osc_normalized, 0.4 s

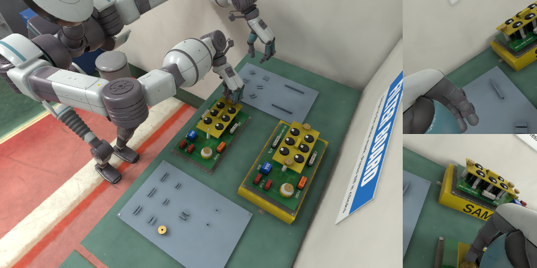R 723 260 893, 3 -2 -100, 94 -35 4, 8, tips 18 39 153, 25 79 155, 9 55 88. L 726 486 975, 1 -1 -100, -100 0 -1, 29, tips 22 -33 153, 34 -82 155, 9 -83 154. Base. Camera 1031 -477 1721, -31 50 -81, 84 54 2

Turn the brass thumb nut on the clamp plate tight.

[0.000, 0.000, 0.000, 0.000, 0.000, 0.000, 0.75, -0.035, -0.130, 0.028, -0.005, 0.130, 0.027, 0.000, 0.000, 0.000, 0.000, 0.000, 0.000, 0.000, 0.000, 0.000, 0.51, 0.000, 0.000, 0.000, 0.000, 0.000, 0.000, 0.000, 0.000, 0.000, 0.000, 0.000, 0.000]
